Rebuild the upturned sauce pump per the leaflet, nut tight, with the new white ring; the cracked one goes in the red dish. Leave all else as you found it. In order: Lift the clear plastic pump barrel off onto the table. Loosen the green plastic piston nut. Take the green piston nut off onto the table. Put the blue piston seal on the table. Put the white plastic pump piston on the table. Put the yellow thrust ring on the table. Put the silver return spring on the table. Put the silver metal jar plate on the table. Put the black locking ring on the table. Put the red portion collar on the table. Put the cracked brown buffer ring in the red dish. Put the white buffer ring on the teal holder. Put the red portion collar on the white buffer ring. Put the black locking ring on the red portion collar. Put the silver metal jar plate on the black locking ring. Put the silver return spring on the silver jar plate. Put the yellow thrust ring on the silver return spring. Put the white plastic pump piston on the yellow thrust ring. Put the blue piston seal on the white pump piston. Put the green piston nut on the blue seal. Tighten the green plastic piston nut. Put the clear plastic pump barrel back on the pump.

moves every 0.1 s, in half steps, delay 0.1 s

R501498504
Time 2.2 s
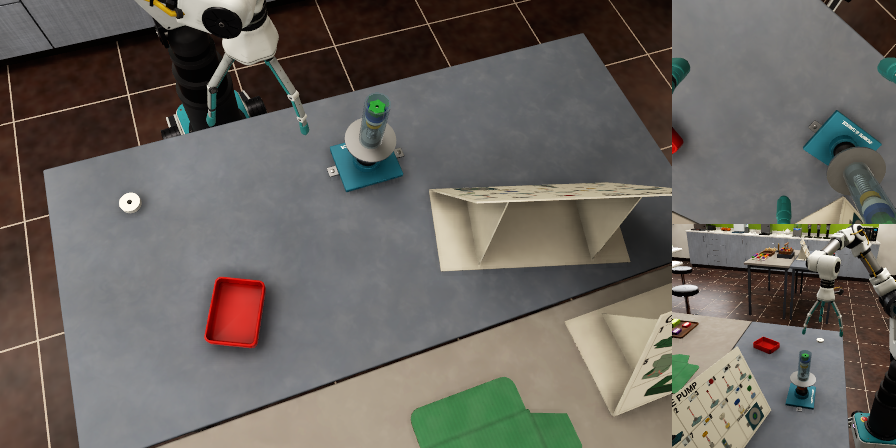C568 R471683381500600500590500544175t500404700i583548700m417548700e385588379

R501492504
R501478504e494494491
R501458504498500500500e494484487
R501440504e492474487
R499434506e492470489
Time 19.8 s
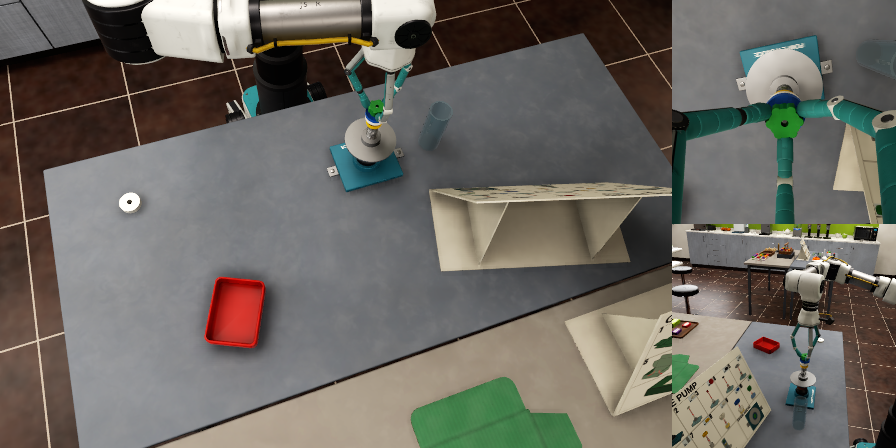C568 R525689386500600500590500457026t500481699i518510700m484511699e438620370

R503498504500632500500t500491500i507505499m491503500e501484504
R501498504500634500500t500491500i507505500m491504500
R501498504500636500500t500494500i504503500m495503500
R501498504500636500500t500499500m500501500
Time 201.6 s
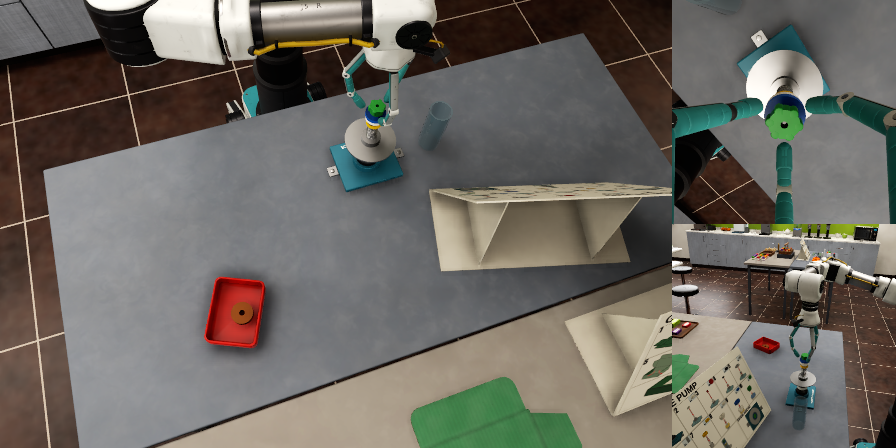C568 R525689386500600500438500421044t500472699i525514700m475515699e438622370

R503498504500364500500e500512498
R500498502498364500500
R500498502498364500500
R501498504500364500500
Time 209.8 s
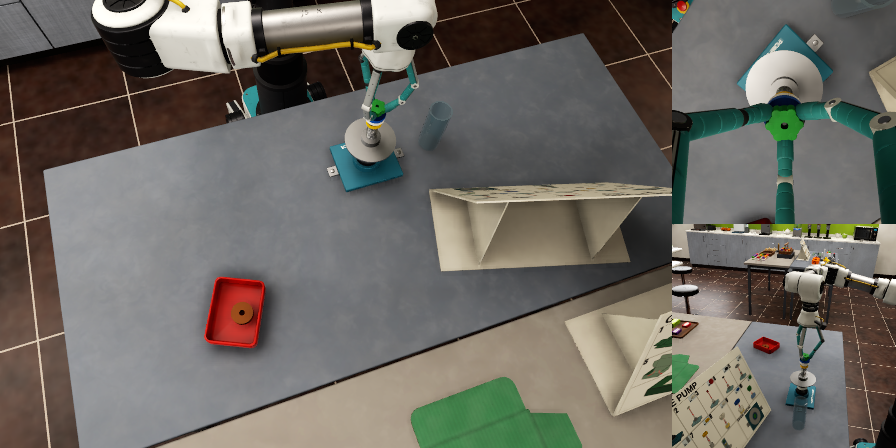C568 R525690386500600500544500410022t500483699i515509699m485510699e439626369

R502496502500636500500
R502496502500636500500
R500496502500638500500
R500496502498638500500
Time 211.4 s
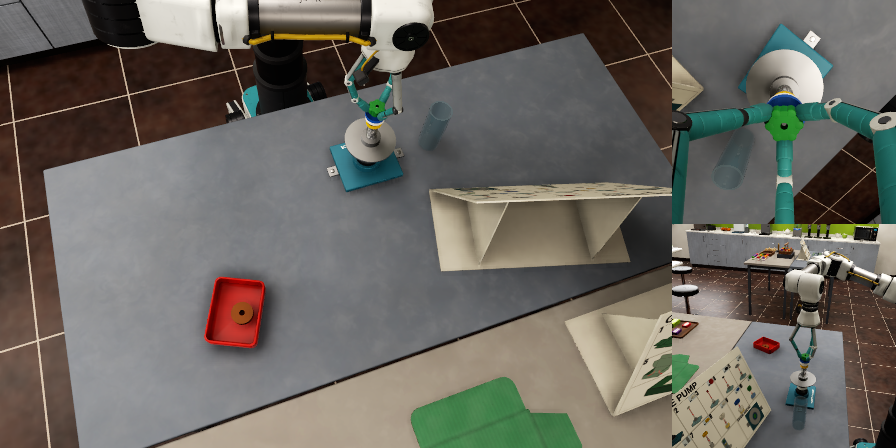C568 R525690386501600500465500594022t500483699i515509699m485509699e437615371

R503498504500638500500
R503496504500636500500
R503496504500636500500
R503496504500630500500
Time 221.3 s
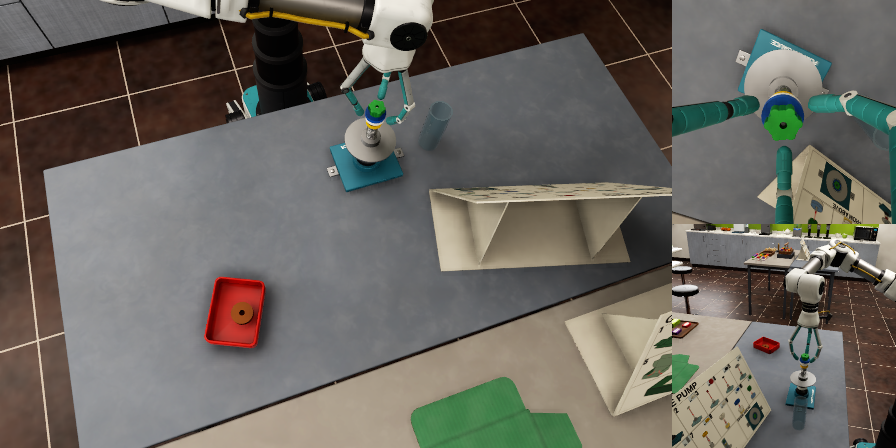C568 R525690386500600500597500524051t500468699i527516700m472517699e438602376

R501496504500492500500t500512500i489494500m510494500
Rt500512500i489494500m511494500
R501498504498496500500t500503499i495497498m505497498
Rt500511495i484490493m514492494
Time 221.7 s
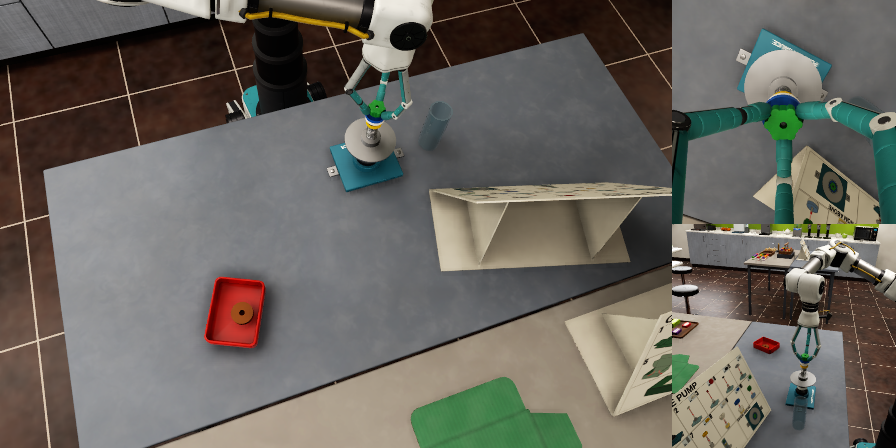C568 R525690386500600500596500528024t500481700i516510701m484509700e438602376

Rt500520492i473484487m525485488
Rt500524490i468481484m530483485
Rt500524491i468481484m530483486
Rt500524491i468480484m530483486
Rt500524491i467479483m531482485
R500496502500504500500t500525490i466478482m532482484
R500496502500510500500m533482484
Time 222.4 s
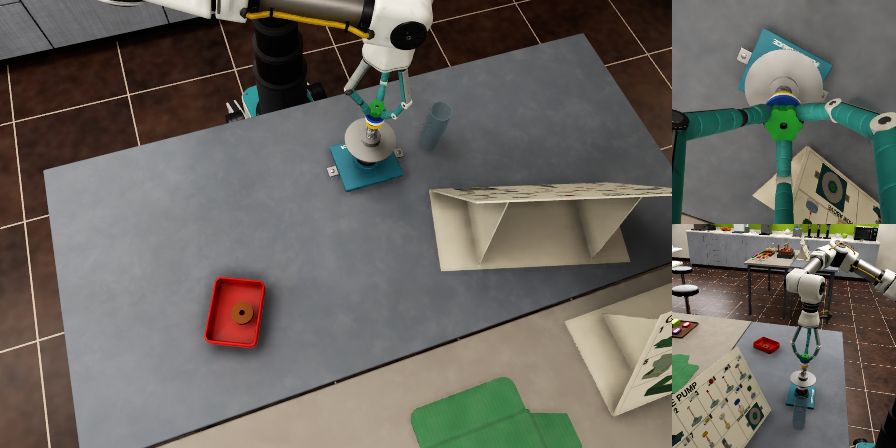C568 R525690386500600500596500528021t500483698i514509699m486508698e438602376

R500496502500512500500t500526490i465478482
R501496504500514500500i464478481m533481484
R501496504500514500500
R501496504500516500500
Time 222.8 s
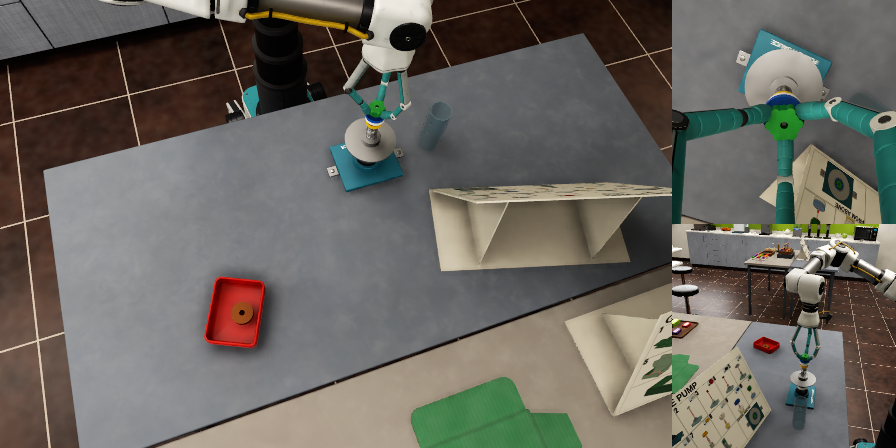C568 R525690386500600500598500522020t500483698i515508699m487509698e438602376

R501496506500514500500i463480481m531480484e504478511
R501496506500514500500e508458521
R501496506498512500500m529479484e508452525
R501496506500510500500e508462521
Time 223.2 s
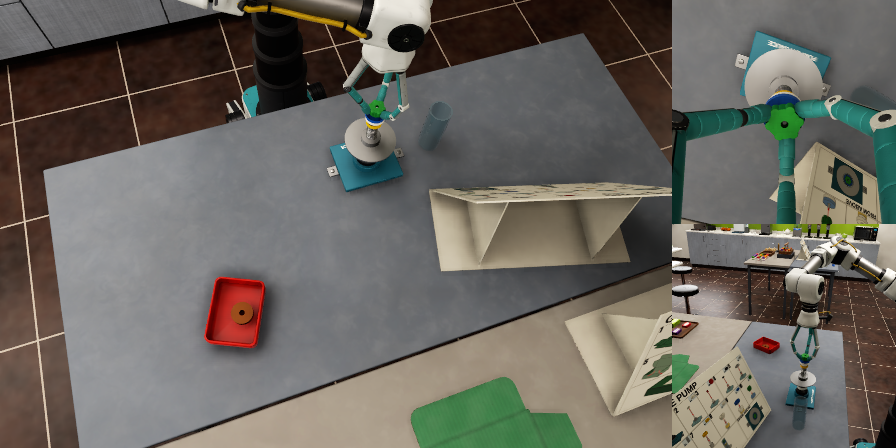C568 R525690386500600500599500514020t500483698i517507699m489510698e439599378

R501496508500508500500i461482481m528478485e505474515
R501496508500506500500e504480511
R501496508500506500500i460484481m526477485e504482511
R501498504500500500500e497506496
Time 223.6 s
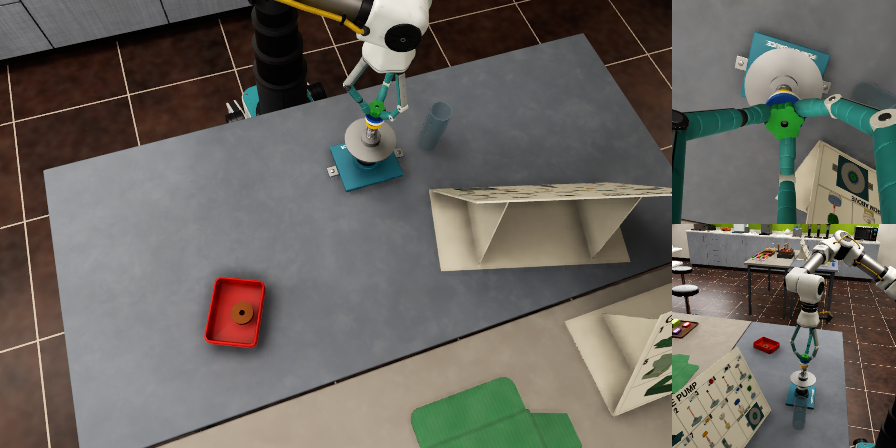C568 R525690386500600500600500510020t500483698i517506699m489510698e440593381

hold
hold
Rt501526490i459485481m525476485
hold
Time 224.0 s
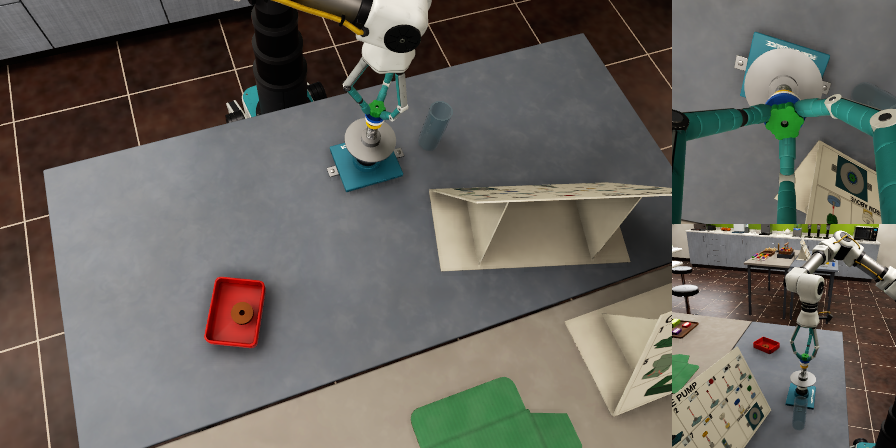C568 R525691386500600500599500511020t500483698i517507699m489510698e440593381

Rt501521493i467487486m522482489
R501498506500498500500t500508498i487495496m508492497
R499498508500494500500t500499500i501500500m499500500
Rt500499500i501501500m499501500
Rt500499500i501501500m499501500
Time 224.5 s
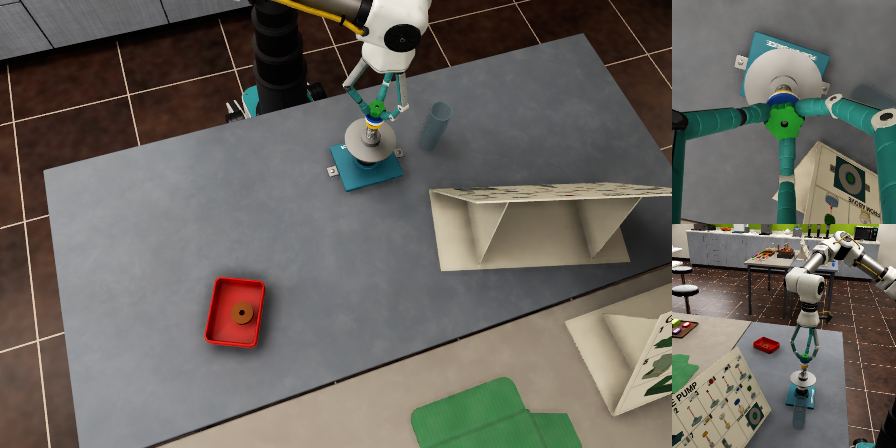C568 R525690386500600500599499513024t500481698i519507699m487511698e439593381

Rt500498500i501501500m499501500
R501498506t500495500i505503500m495502500
Rt500487500i509507500m487505500
Rt500488501m486505500
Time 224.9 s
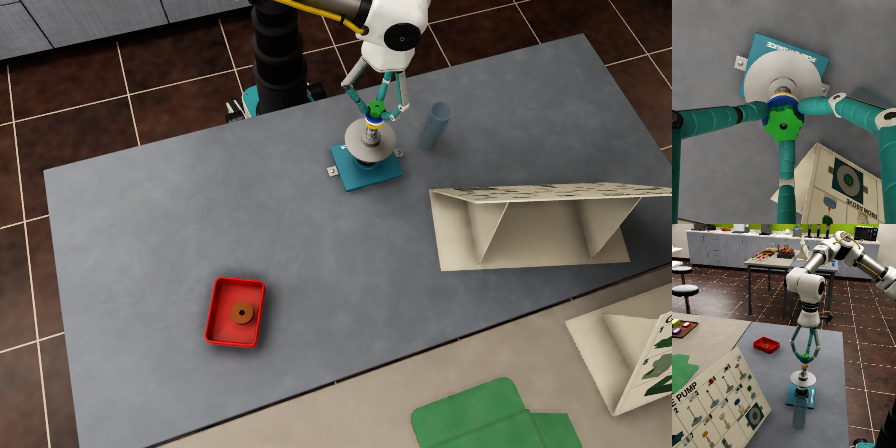C568 R525690386500600500599500513033t500477698i522510699m483513699e439594380

Rt500494501i504505500m492503501
R500494502m498500501
R500474502
R503450504
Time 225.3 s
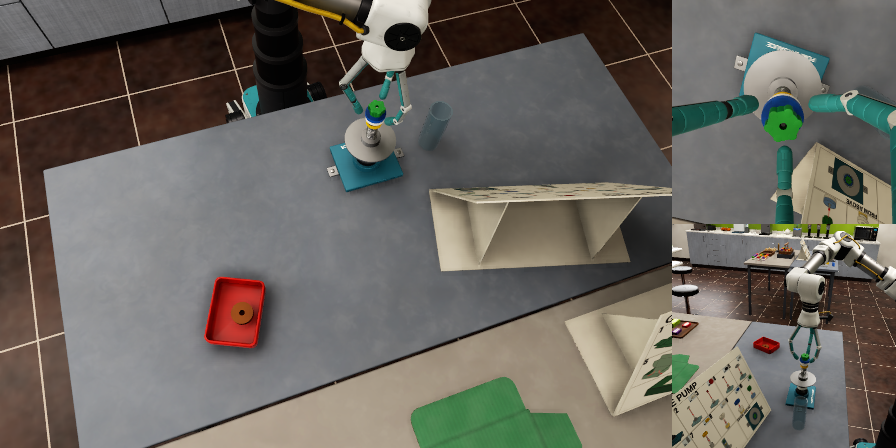C568 R525690386500600500599500513052t500468699i528516699m472517700e439594380

R509430506
R524426512498498500500t500497500i503502500m497502500
R551444524498490500500t500492500i507504500m493504500
R577466535498480500500
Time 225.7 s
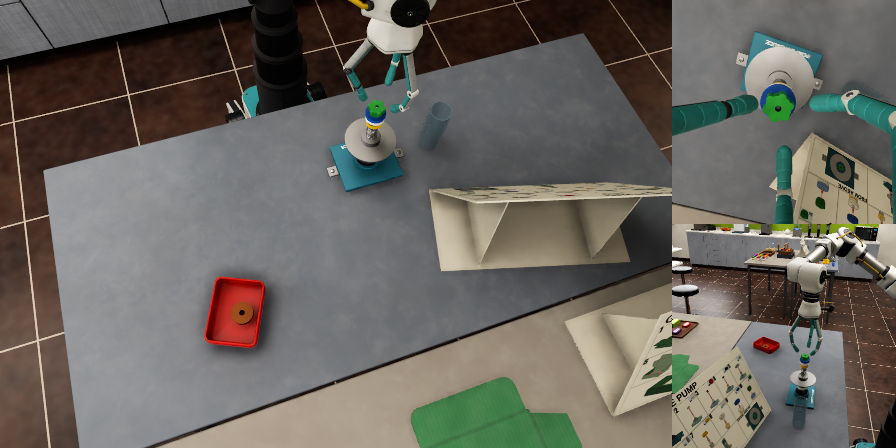C568 R527679387500600500599500514055t500466699i530517699m471517700e439590383

R599488545500474500500
R610502550500472500500
R613518551500474500500
R608536548500474500500
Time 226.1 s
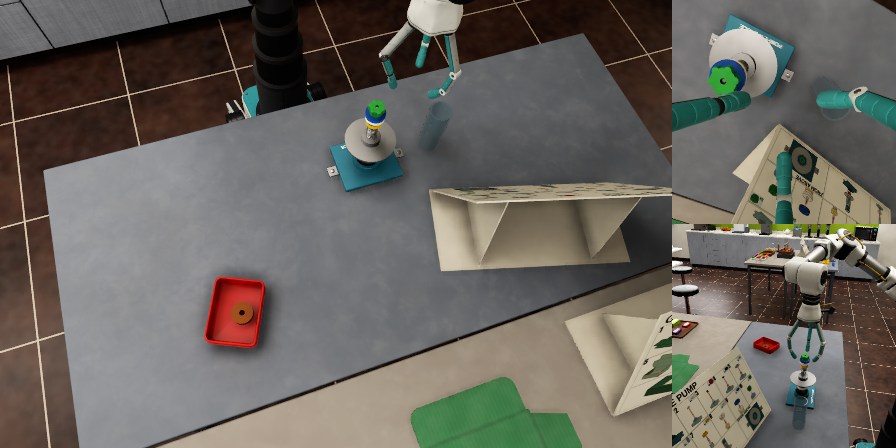C568 R544677394500600500596500528067t500460699i535520699m466520700e454590386

R595560542500474500500
R577582535500472498500
R553602525500472498500
R533606516500472498500
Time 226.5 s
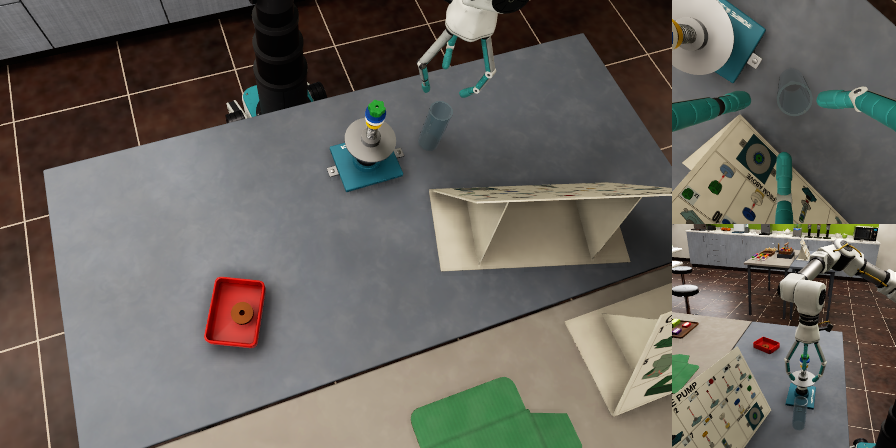C568 R561691401499600500589500545067t500460699i535520699m466520700e474601390

R516594509500472498500
R507572505498474498500
R501542504
R499520504
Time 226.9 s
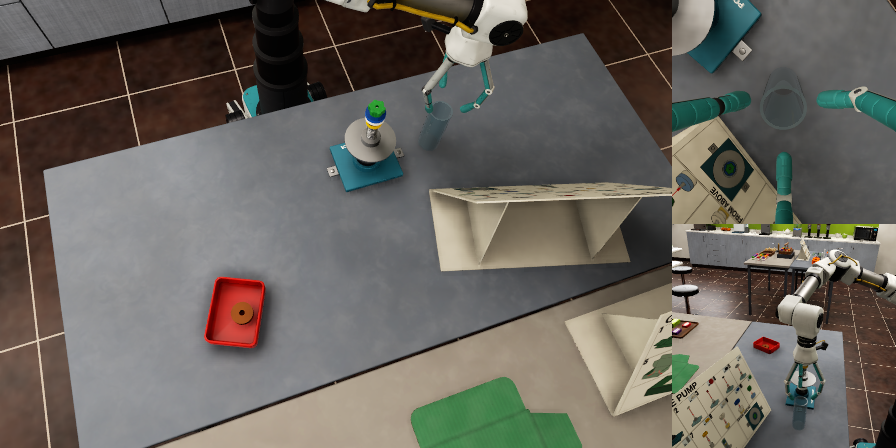C568 R563704402500600500582500557067t500460699i535520699m466520700e477608389

hold
R500500502
hold
hold
R500512502
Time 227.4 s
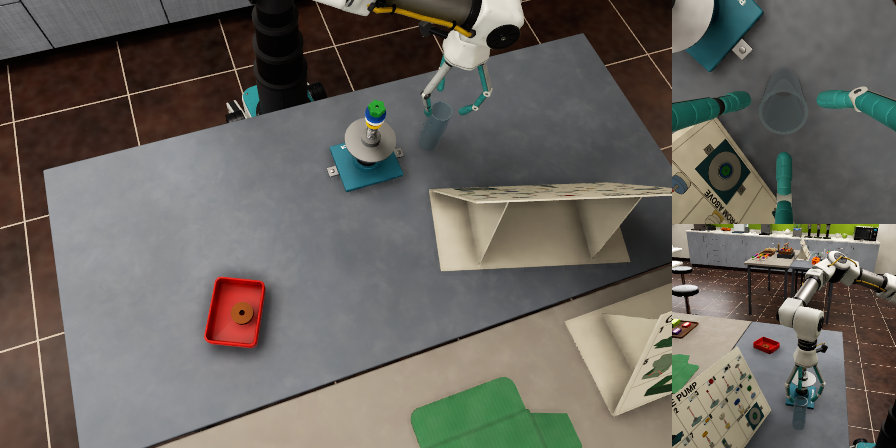C568 R563705402500600500581500558067t500460699i535520699m466520700e477609389

R500534502
R502548502
R502548502m501499500
R502532502t500506500i495497500m505497500
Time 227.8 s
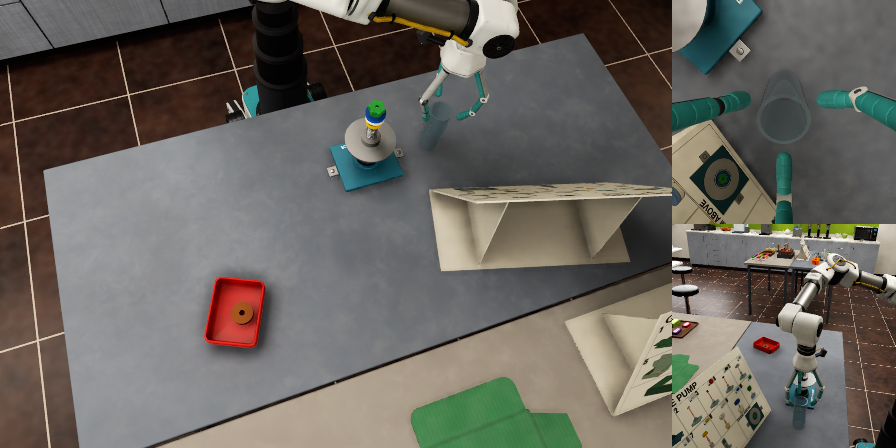C568 R563711402500600500581500558067t500460699i535520699m466520700e478611388

R500518502t500511500i490494500m510494500
R500506502t500512500i490494500m511494500
Rt500506500i495497500m505497500
Rt500504499i494497498m506496498
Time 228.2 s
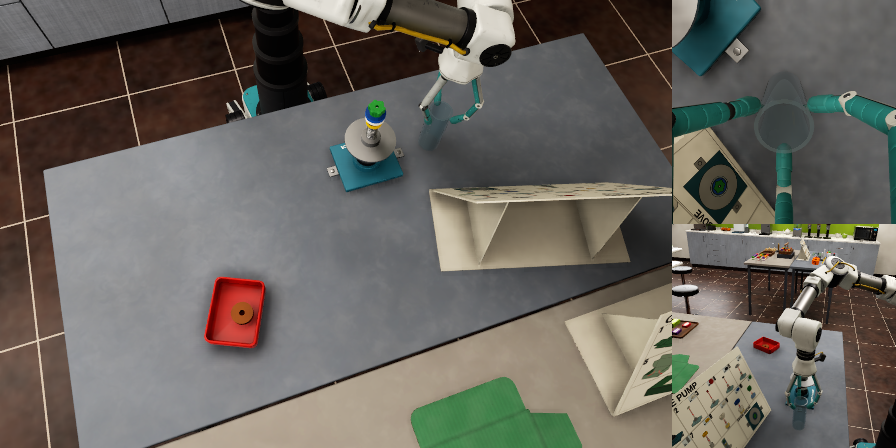C568 R563715402500600500581500558047t500470700i527515700m474515700e479614388

Rt500509497i487493496m513493496
Rt500514496i482490495m518490494
hold
R501494504t500512497
R501474504
R500446502
R500412502
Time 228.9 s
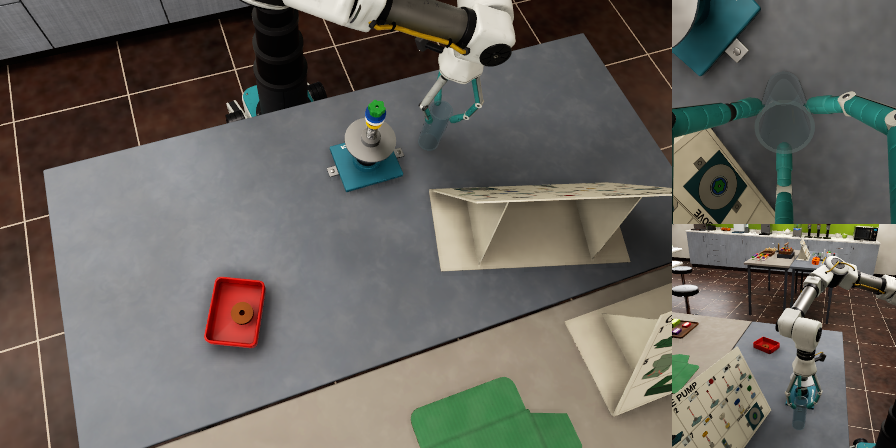C568 R563714402500600500581500558044t500472699i525515699m476514699e479613388

R500388502
R501372504
R498370502
R494368501502498500500
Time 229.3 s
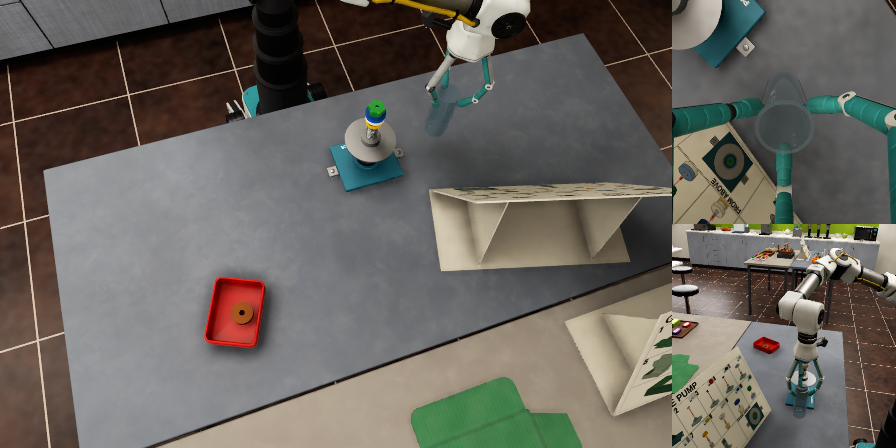C568 R563697402500600499581500558044t500472699i525515699m476514699e476605390

R487370498
R479370494e475442517
R470374491e470444515
R455382486
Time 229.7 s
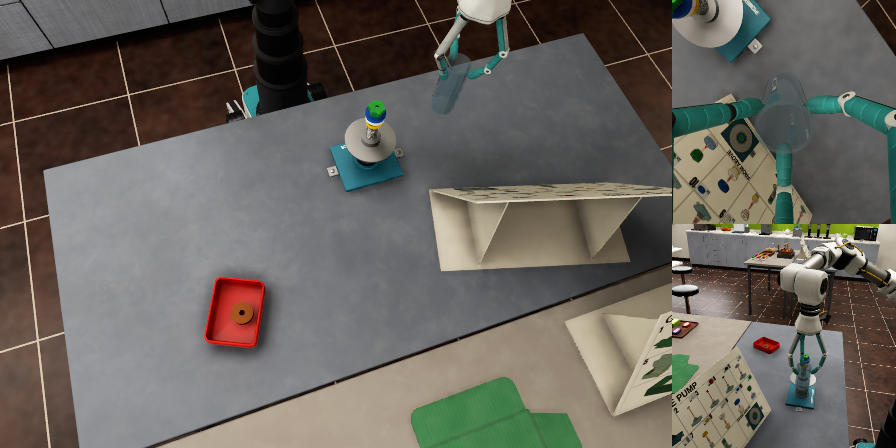C568 R560672401501600500581499559044t500472699i525515699m476514699e470592393

R439394478
R419416468
R402438462500498502500
R389464459
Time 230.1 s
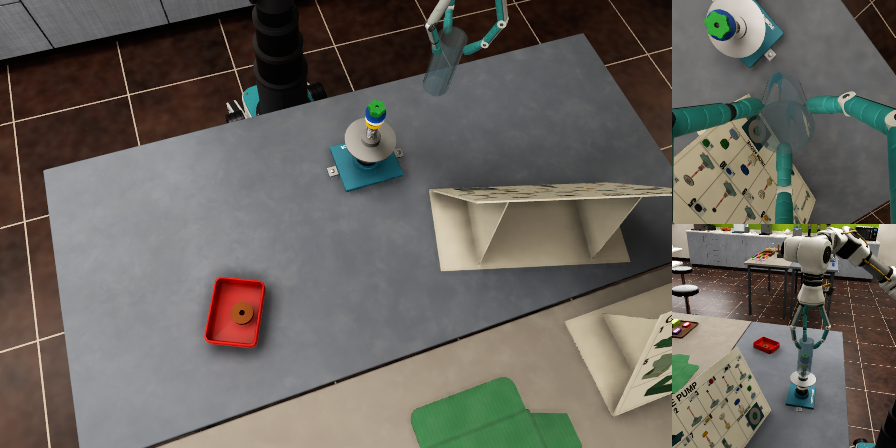C568 R551656397501600500581499559044t500472699i525515699m476514699e461586392

R387486457
R398504461
R417520468
R448536481
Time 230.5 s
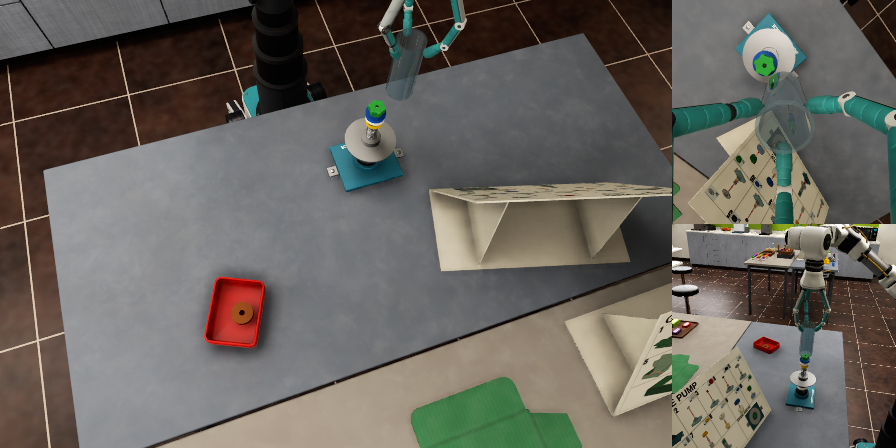C568 R532652389501600500580499560044t500472699i525515699m476514699e442585387

R474544492
R492534499
hold
hold
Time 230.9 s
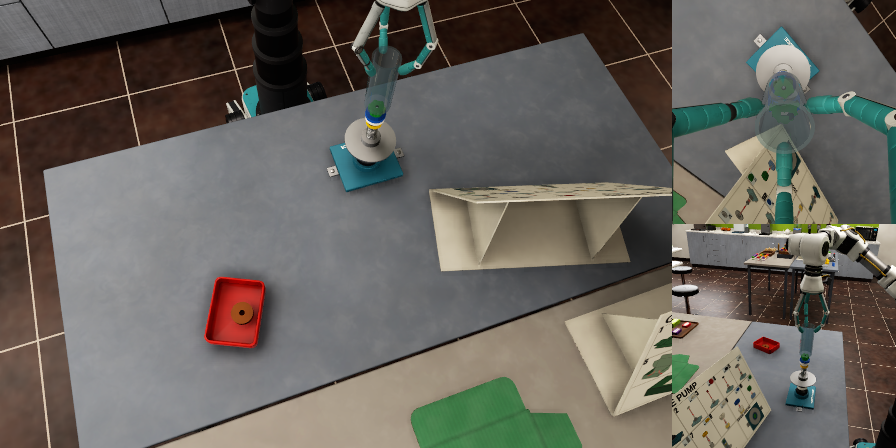C568 R525659386500600501580499560044t500472699i525515699m476514699e436587384

hold
hold
R503498504
R503502504
R505506503
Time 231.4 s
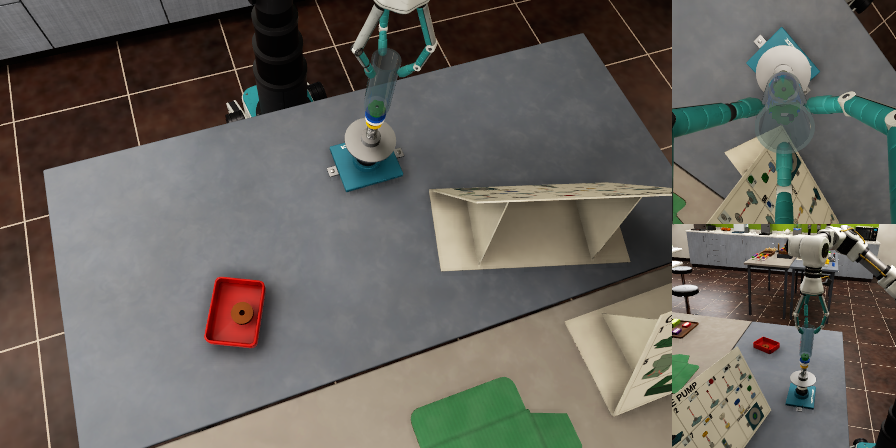C568 R525660386500600501580500560044t500472699i525515699m476514699e436588384

R502510502
R502510502
R500510502
R501510504
